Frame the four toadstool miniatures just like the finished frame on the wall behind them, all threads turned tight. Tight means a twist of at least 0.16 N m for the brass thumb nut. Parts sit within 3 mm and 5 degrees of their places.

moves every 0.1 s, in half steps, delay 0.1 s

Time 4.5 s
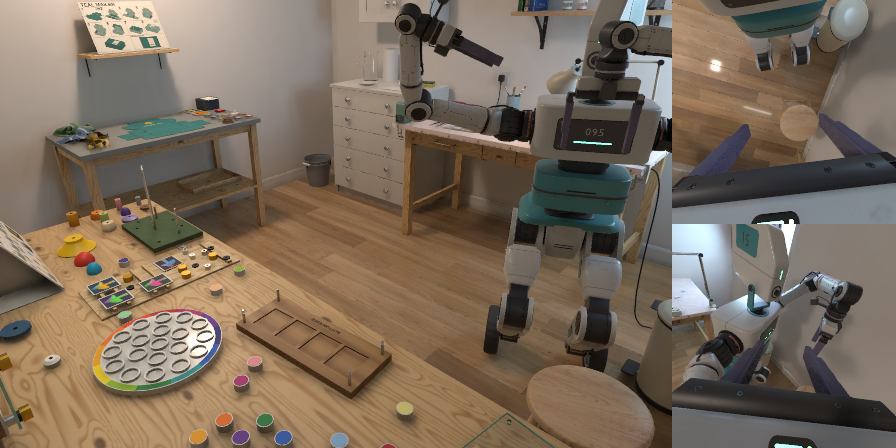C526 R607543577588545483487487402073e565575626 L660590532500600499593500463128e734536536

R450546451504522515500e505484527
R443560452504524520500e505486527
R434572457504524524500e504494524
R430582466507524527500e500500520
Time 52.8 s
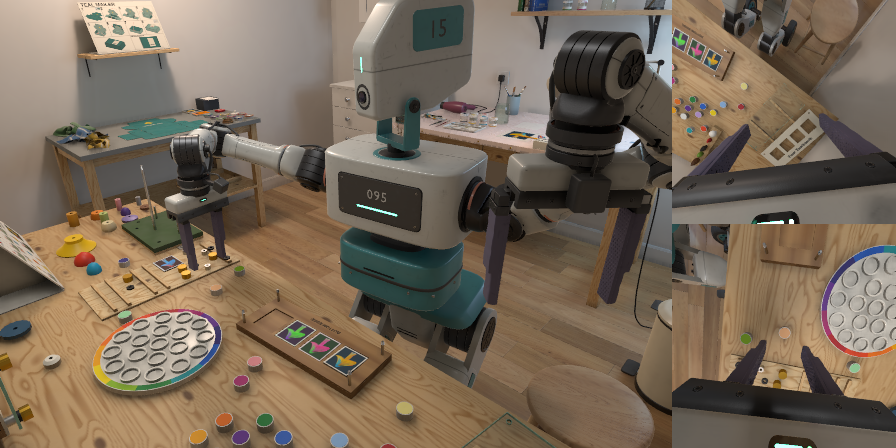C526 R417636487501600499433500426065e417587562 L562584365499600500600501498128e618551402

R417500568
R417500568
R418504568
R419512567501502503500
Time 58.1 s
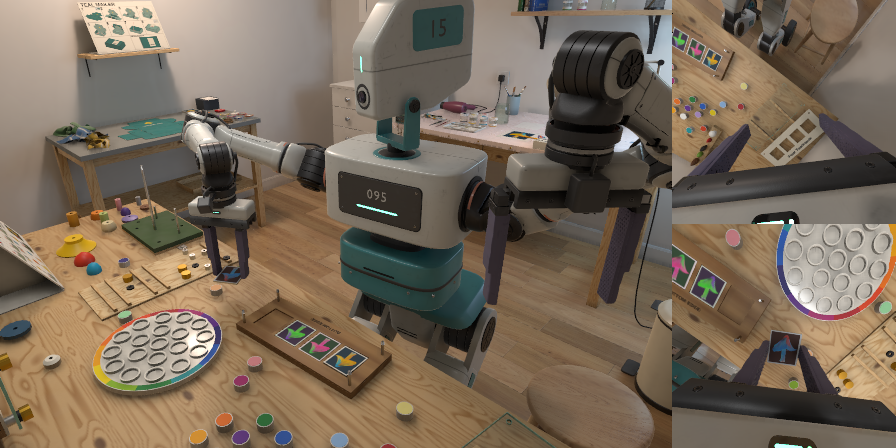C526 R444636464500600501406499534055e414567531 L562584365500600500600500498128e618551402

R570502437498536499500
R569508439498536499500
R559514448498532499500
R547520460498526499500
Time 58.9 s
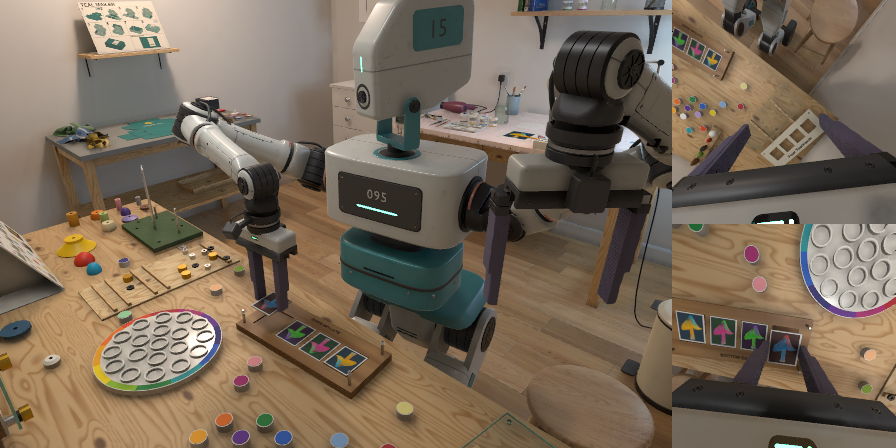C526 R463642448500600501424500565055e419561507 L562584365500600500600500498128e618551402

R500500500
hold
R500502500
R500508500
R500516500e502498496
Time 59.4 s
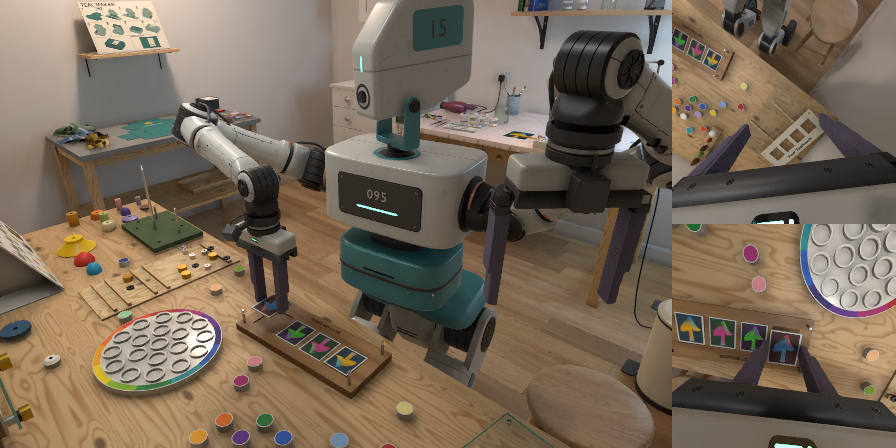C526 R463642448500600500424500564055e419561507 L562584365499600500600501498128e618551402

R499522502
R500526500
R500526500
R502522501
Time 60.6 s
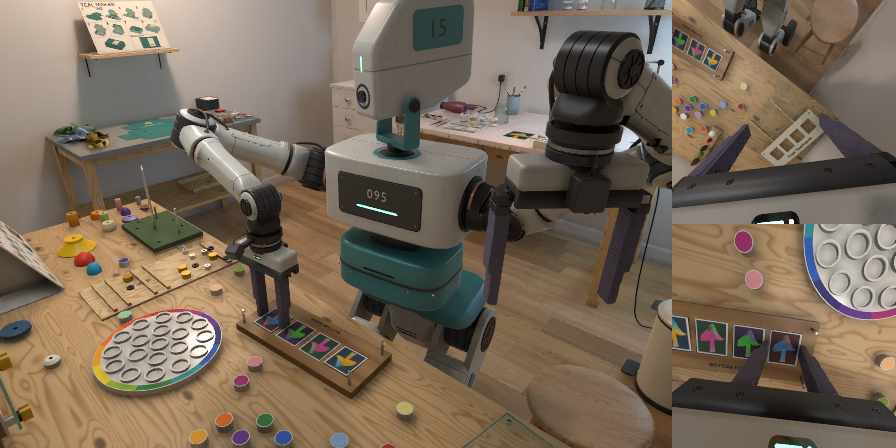C526 R463652448500600500424500564055e419564505 L562584365499600500600501498128e618551402

hold
R500500500500500500510
R500500500500500500507
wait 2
R500492500
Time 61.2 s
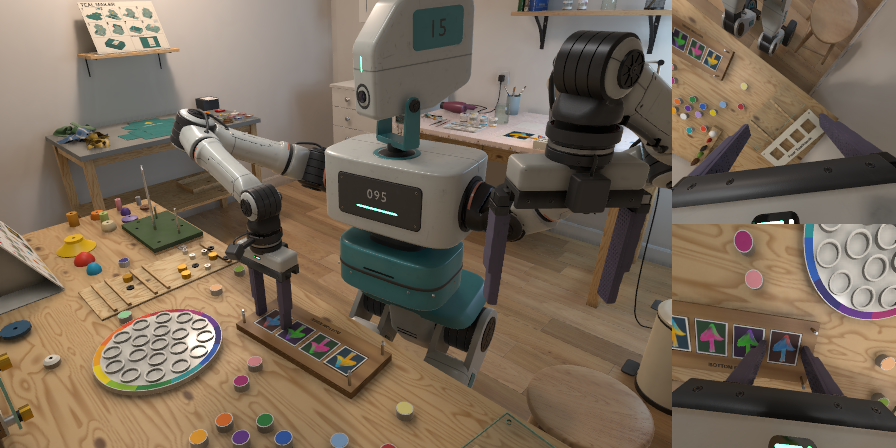C526 R463652448500600500424500564065e419564505 L562584365499600500600501498128e618551402

R500478500
R500458500
R500442500
R500442500
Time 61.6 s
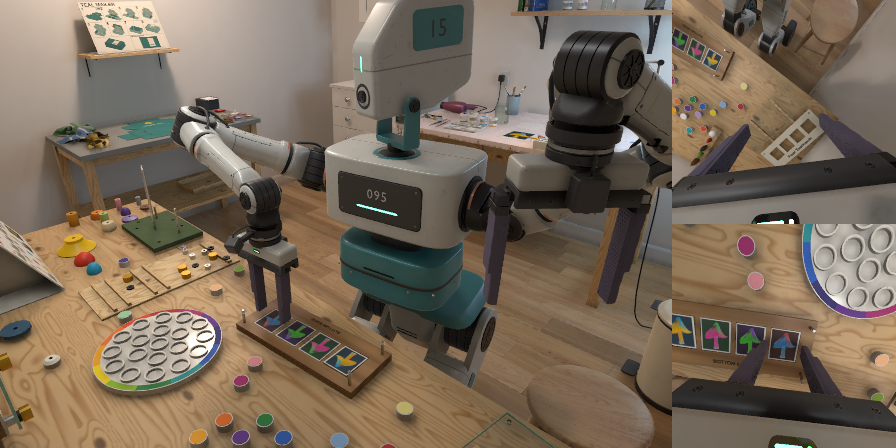C526 R463645448500600500423500564062e419561507 L562584365500600500600500498128e618551402

R500458500
R500478500
R500492500
hold
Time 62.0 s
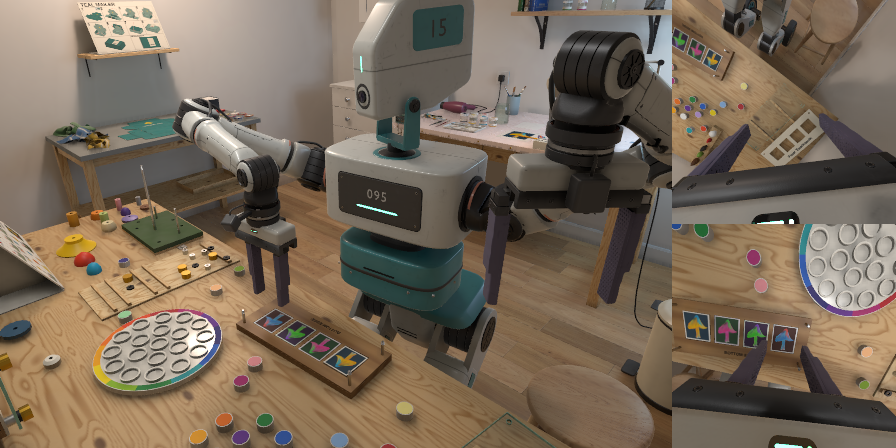C526 R463637448500600500423500564062e420559508 L562584365500600500600500498128e618551402

hold
R503498497500494500500
R509496491500488500515
R518496484500480500500
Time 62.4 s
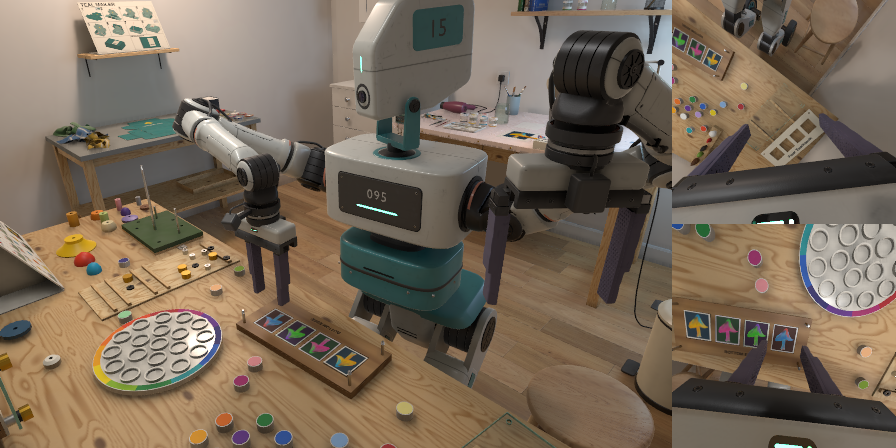C526 R464637448500600500421500562062e420559507 L562584365500600500600500498128e618551402

R525496478500470500500
R530498477500466500500e516496465
R531500475500464500500e519496463
R532498473500464500500
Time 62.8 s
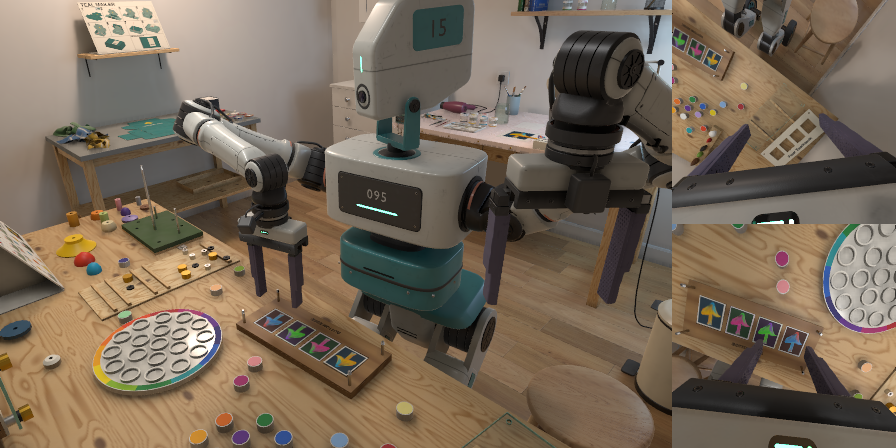C526 R471636442500600501408500539077e424558500 L562584365500600500600500498128e618551402

R530498472500464500500
R530500472498464499500
R532500473498464499500
R532500473500464500500
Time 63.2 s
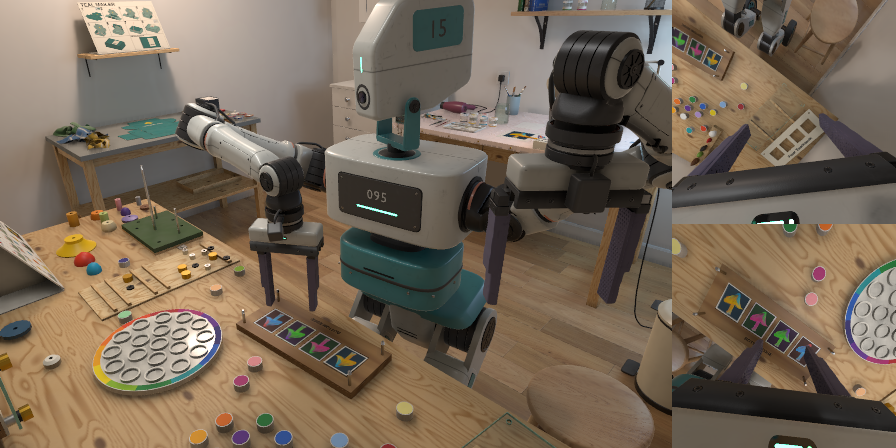C526 R477636437500600500401500516077e428559491 L562584365500600500600500498128e618551402

R532500473500464500500
R532500473500464500500
R532500473498464499500
R532502473498464499500
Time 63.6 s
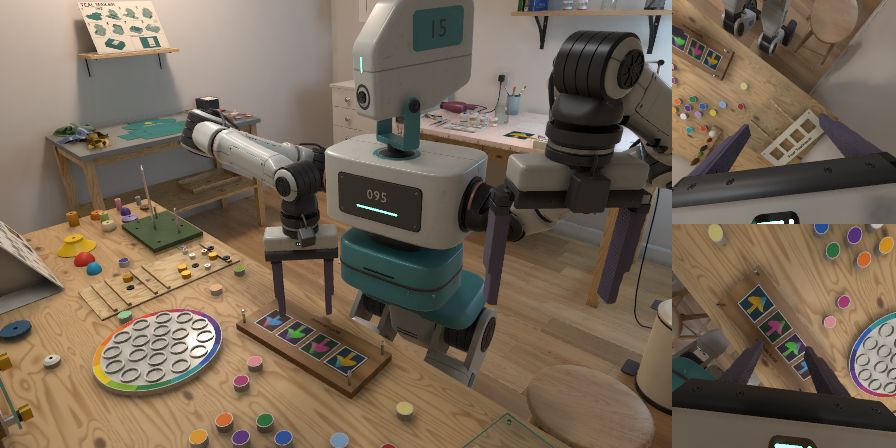C526 R484636431500600501401500487077e433561483 L562584365500600500600500498128e618551402

R530502472500464500500
R532500473500464500500
R531502475500464500500
R531504475498464499500
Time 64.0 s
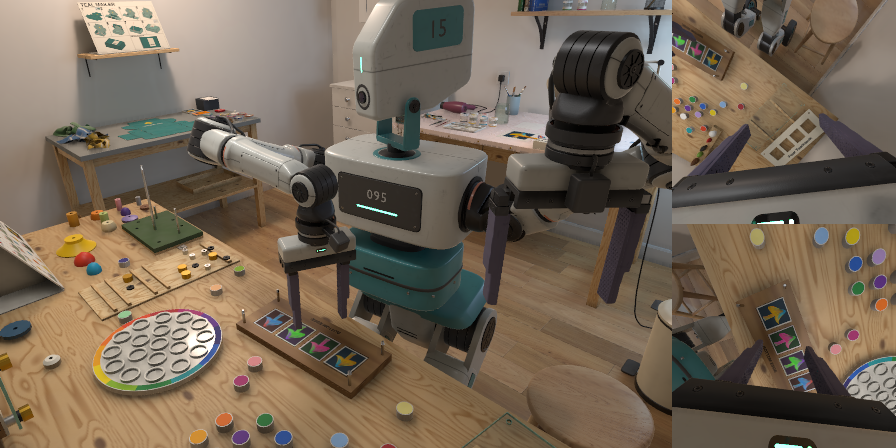C526 R492636424499600501410500457077e438563475 L562584365500600500600500498128e618551402

R530506472498464499500
R530508472500464500500
R529510474500464500500e527508475
R524514480500468500500
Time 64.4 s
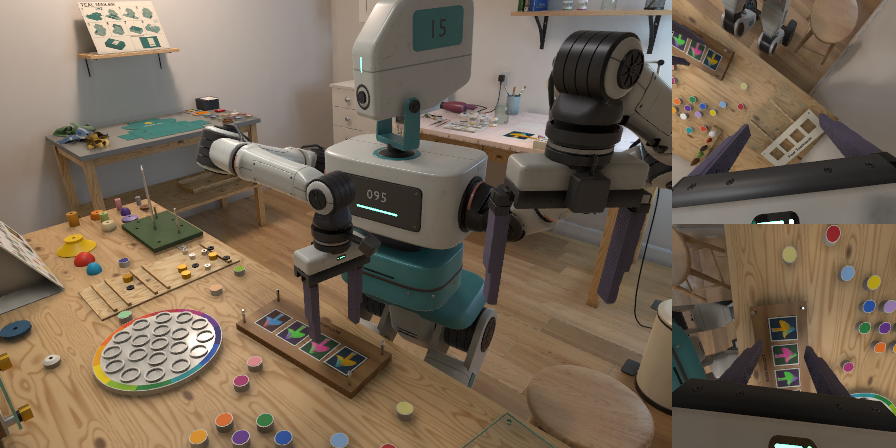C526 R498637419500600501423500436077e444566469 L562584365500600500600500498128e618551402

R517518488500476500500
R508522493498484499500
R502520496498492499500
R500510500
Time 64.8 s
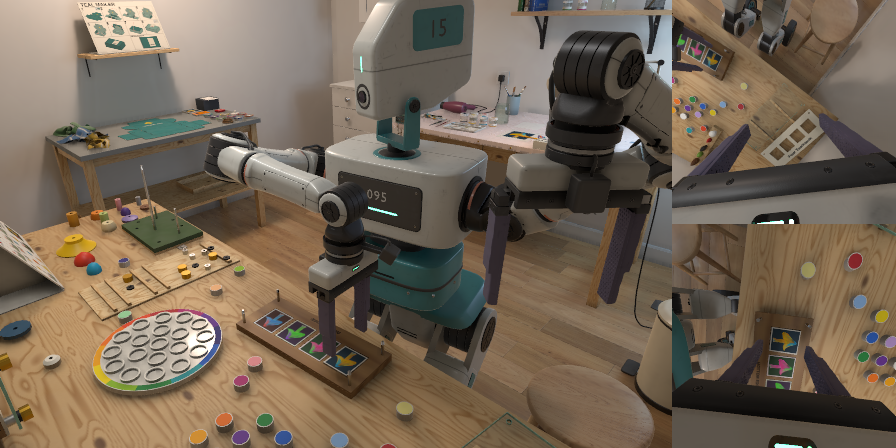C526 R501642416500600500435500424077e446569466 L562584365500600500600500498128e618551402

hold
R500500500500500500500
hold
R500502500
R500508500
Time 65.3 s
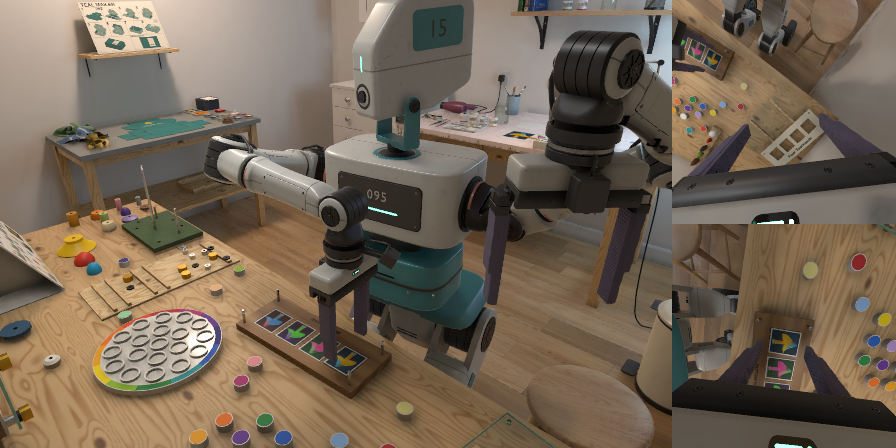C526 R501643416500600500436500423077e446569466 L562584365499600500600501498128e618551402

R500518500
R500526500
R500528500
R500524500
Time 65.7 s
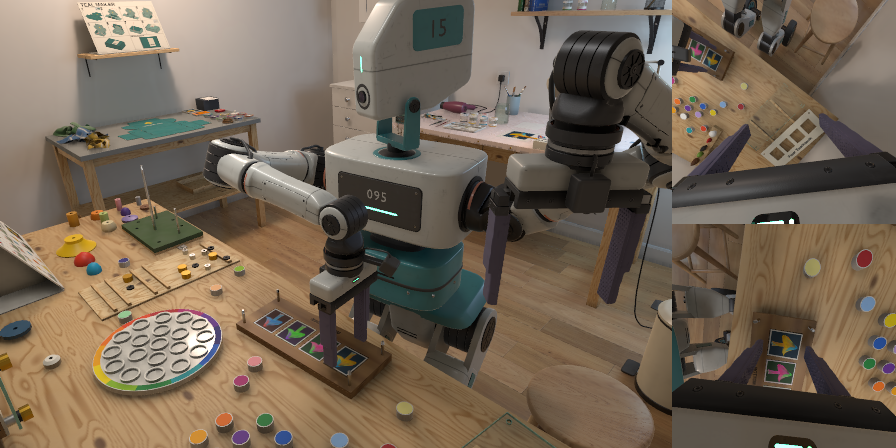C526 R501647416500600500436500424077e445571466 L562584365499600500600501498128e618551402

R499520502
R500516500
R498510499
R500506500
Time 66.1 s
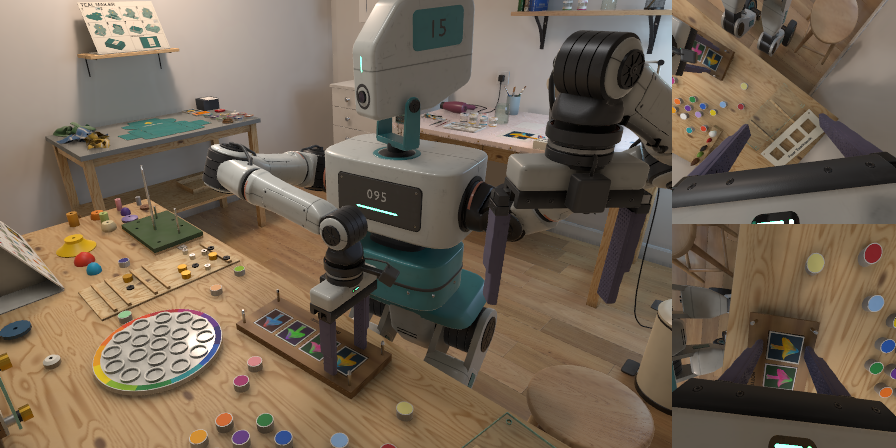C526 R501651416500600500436500424077e445573465 L562584365499600500600501498128e618551402

hold
hold
R500500500500500500484
hold
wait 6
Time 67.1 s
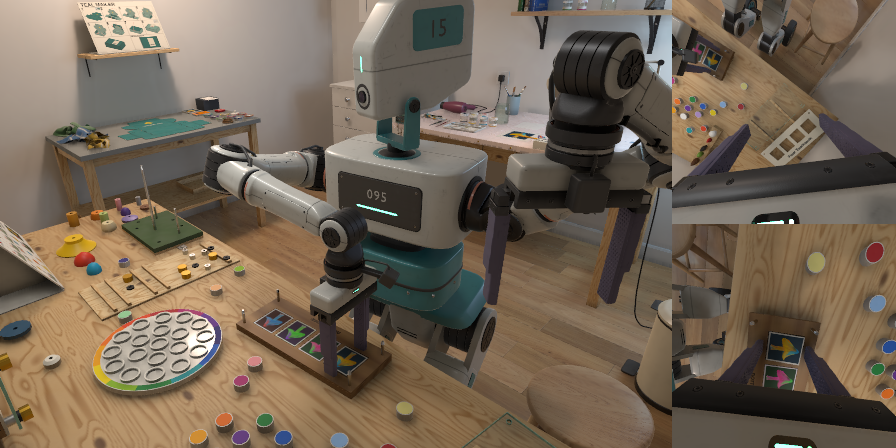C526 R501651416500600500436500424064e445573465 L562584365499600500600501498128e618551402

hold
R500500500
hold
hold
R500500500500500500510
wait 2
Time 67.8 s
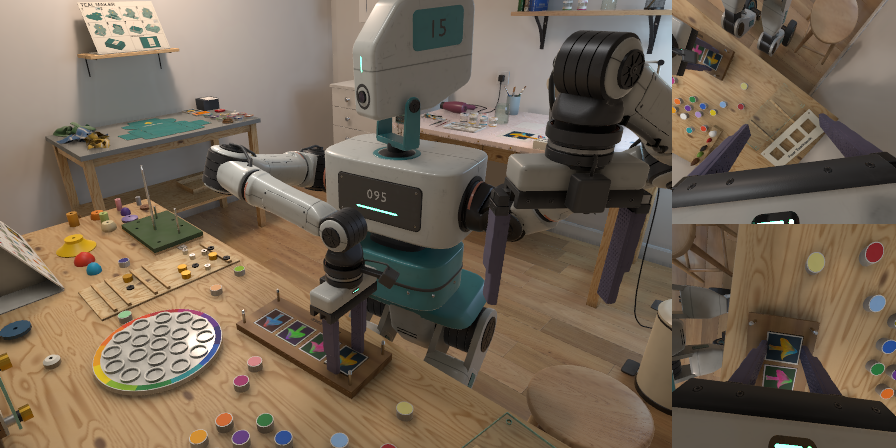C526 R501651416500600500436500424061e445573465 L562584365499600500600501498128e618551402

hold
R500498500
R500490500
R500478500
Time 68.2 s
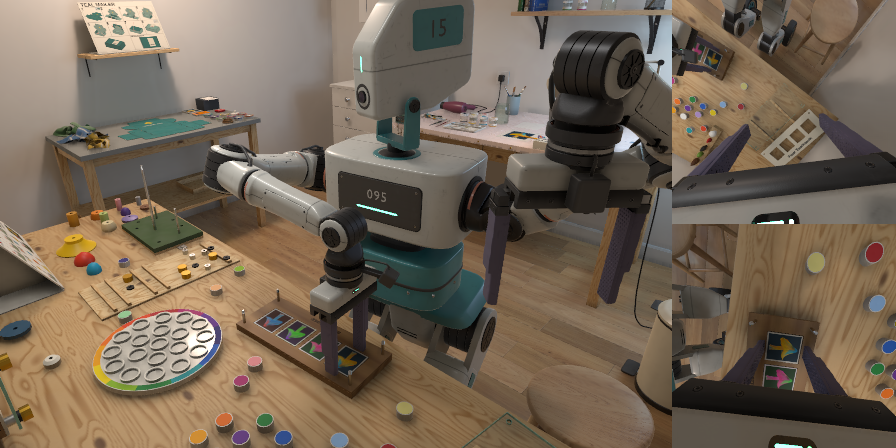C526 R501650416500600500436500424071e445573465 L562584365499600500600501498128e618551402

R500468500
R500464500
R500470500
R500480500
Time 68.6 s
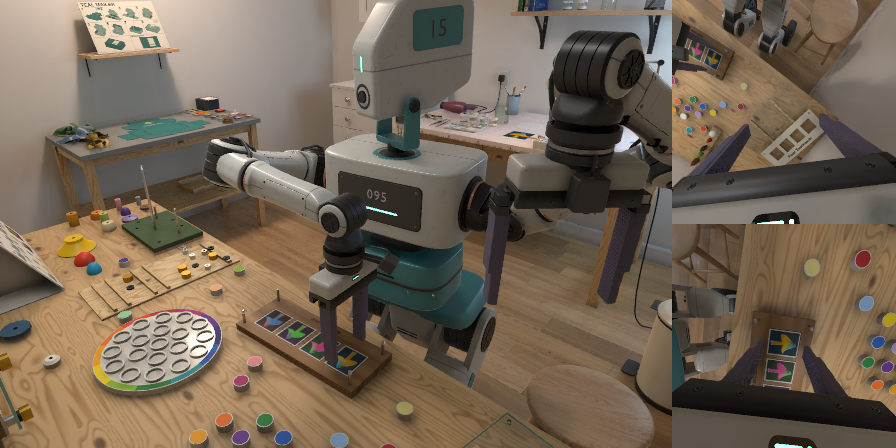C526 R501643416500600500436500423071e445570466 L562584365499600500600501498128e618551402

R500490500
hold
hold
hold
R497486503500502500500 L501510492500498500500
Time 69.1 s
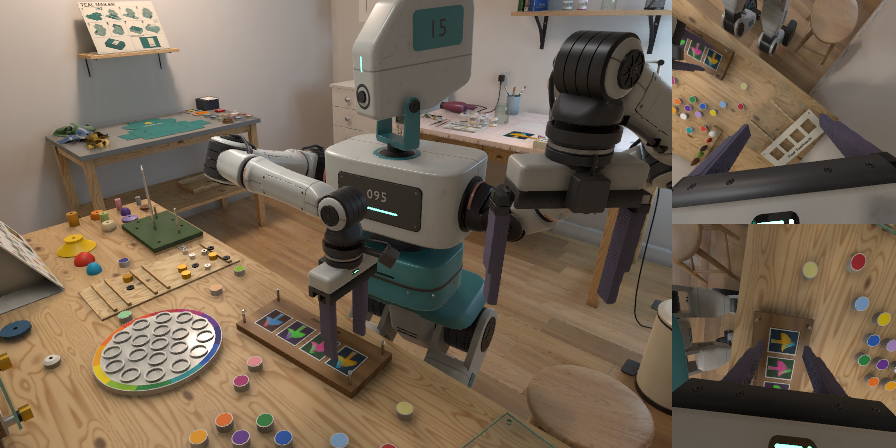C526 R501642416500600500436500424071e446569467 L562584365499600500600501498128e618551402

R488472508500506500500 L502522481501494498460e500516487
R464468525500512500500 L501540463501486498460
R438470544500518500500 L501556450500482500460
R422478557501522498500 L501566441498478499460
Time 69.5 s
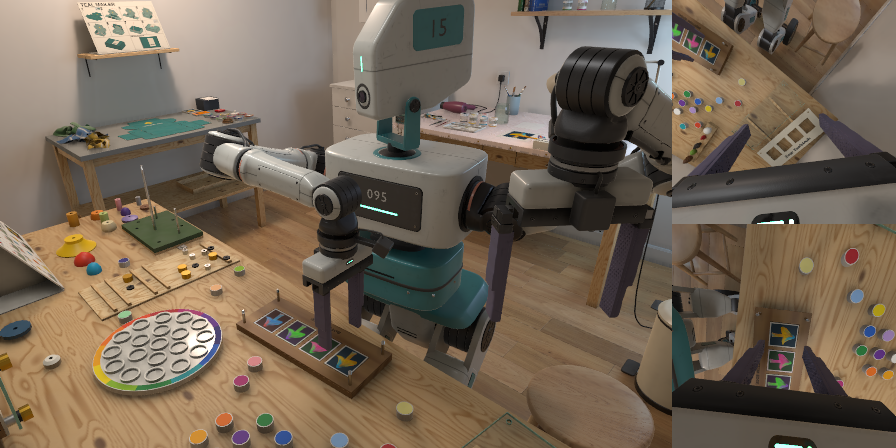C526 R495637420500600500431500428071e439566474 L563591359500600501600500505113e617555399

R415484562501524498500 L501570435498476499460
R414490564502524501500e439490582 L502572433499476502460e490534474
R414492564502524501500e448492586 L504574434499476502460
R415490562502524501500 L504574434498476499478
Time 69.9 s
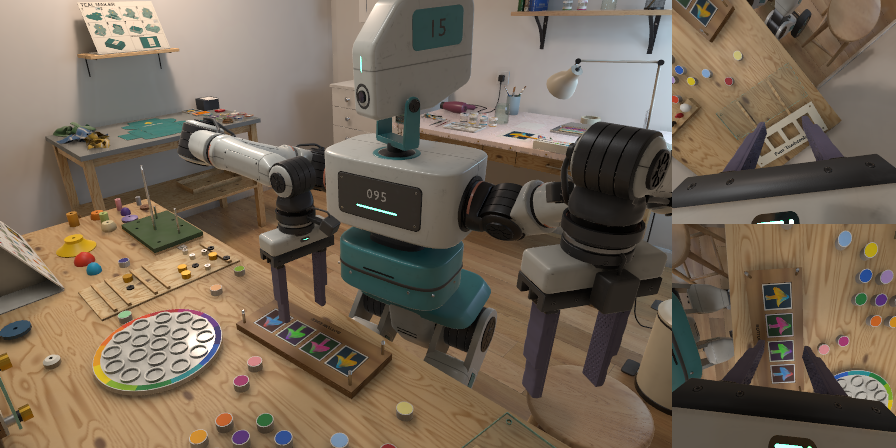C526 R476633434500600499419500442071e424564492 L563606345500600501597500523045e615562393

R412490563502524501500 L501572435498476499500
R412492563502522501500 L501574435498476499500e477532474
R414492564502522501500 L502576437498476499500
R414490564502524501500 L501576441497476501500
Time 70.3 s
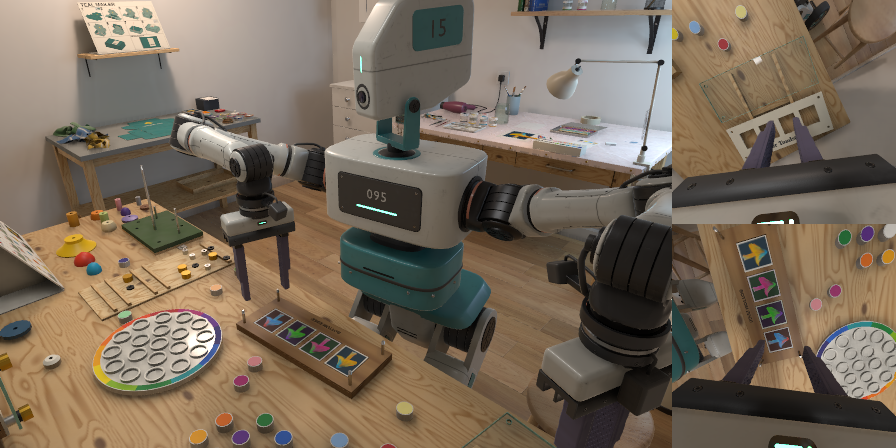C526 R457631448500600499410500457071e415567514 L564623331501600501591499541034e609568387

R414490564502524501500 L500576447497478501500e475540478
R413492561502524501500 L501570459497482501500
R413492561502524501500e496524582 L500560471498484499500
R414490564502524501500e501522580 L499540484498488499500
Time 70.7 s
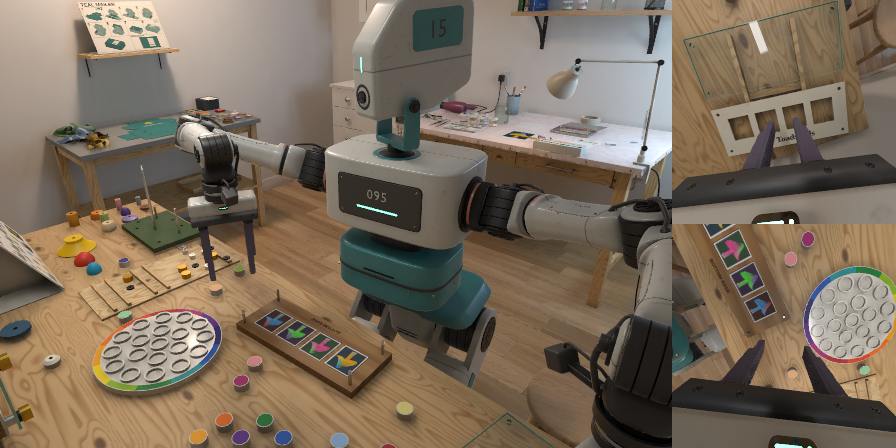C526 R435629464501600499403501477071e412573535 L564641320501600501583499556034e603575383

R415490562502522501500e504524572 L499526493497492501500
R425492554501520503500 L501512498
R438494544501518503500 L500504500500500500500
R455496532502512501500 L500500500
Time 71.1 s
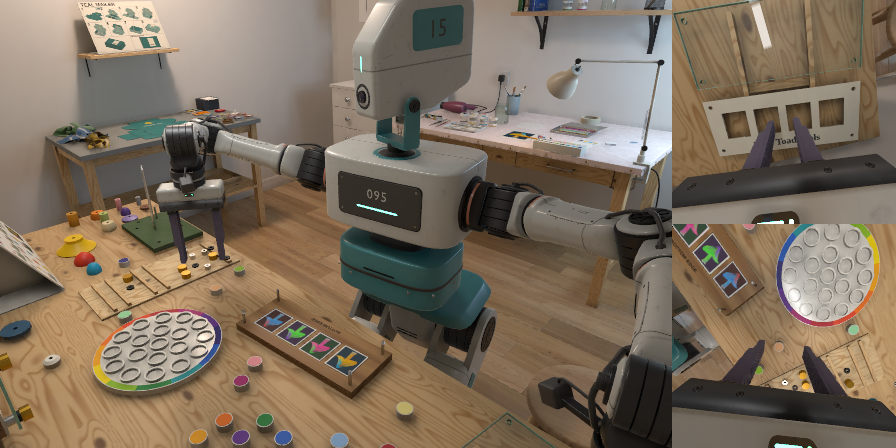C526 R420627475500600499400500492071e413579549 L564644319500600500581500559034e603577383

R471496520502506501500
R487498509
hold
hold
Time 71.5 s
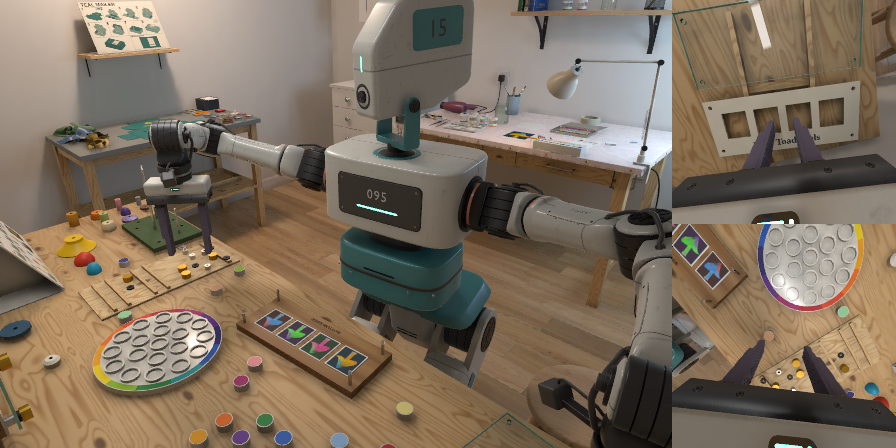C526 R414627479500600500400500496071e413580551 L564645319500600500581500559034e603577383

hold
R500500500500502500500 L500508500
L497516501
L497522501
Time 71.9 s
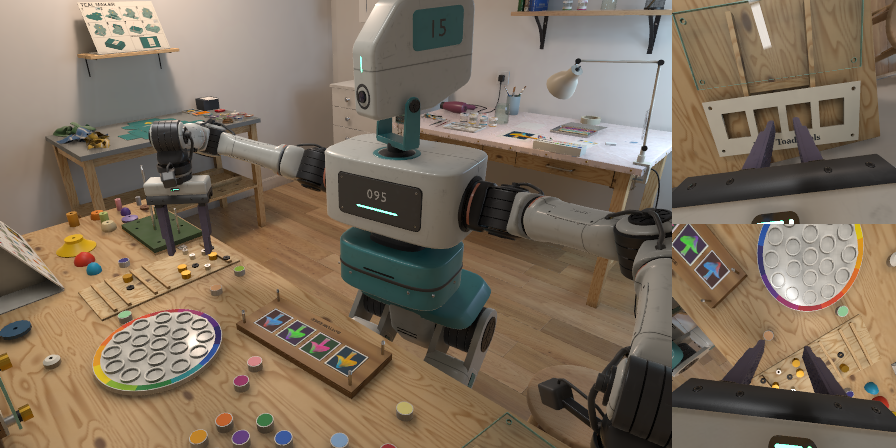C526 R414627479500600500400500497071e413580551 L564646319500600500581500559034e603577382

L500524500
L500522500
L500516500
L500508500
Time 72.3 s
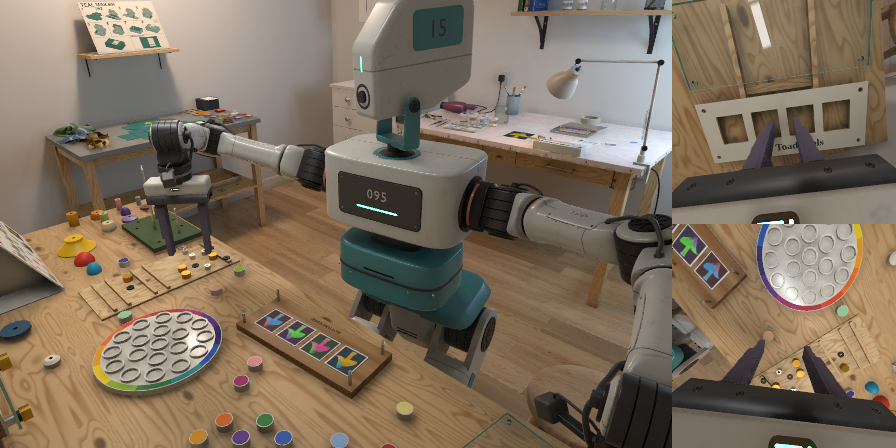C526 R414627479500600500400500497071e413580551 L563651319500600500581500559034e603579382

L500504500
hold
L500500500500502500474
L500500500
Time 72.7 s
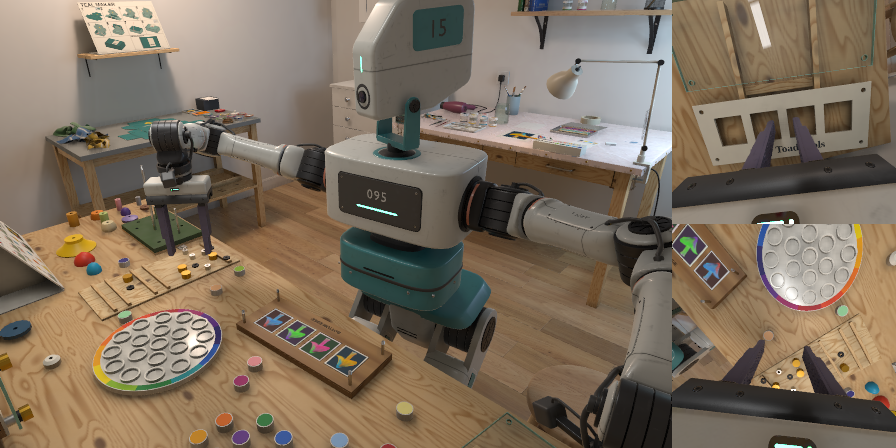C526 R414627479500600500400500497071e413580551 L563651319500600500581500558034e604579382

hold
hold
hold
hold
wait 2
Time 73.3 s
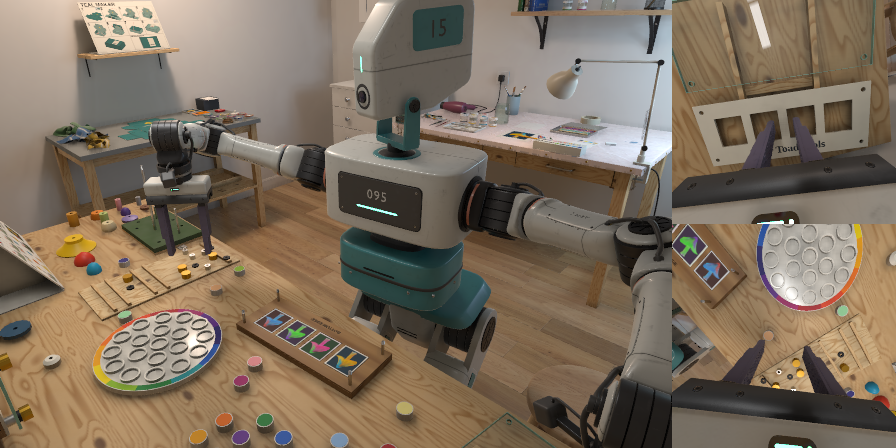C526 R414627479500600500400500497071e413580551 L563651319500600500581500558015e604579382

hold
hold
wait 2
L500484500500498500500
L498466504500494500500
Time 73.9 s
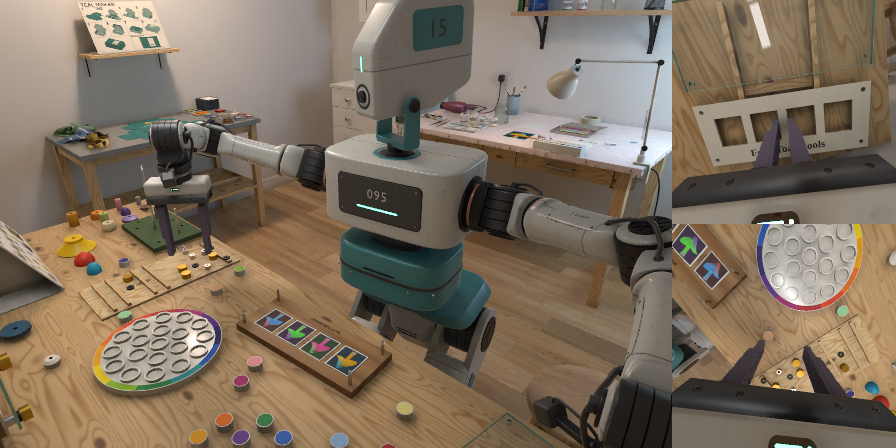C526 R414627479500600500400500497071e413580551 L564650319500600500581500559015e604579382

R500500500 L489444515500484500500
L477432531500474500500
L461442552500468500500
L448462571500464500500
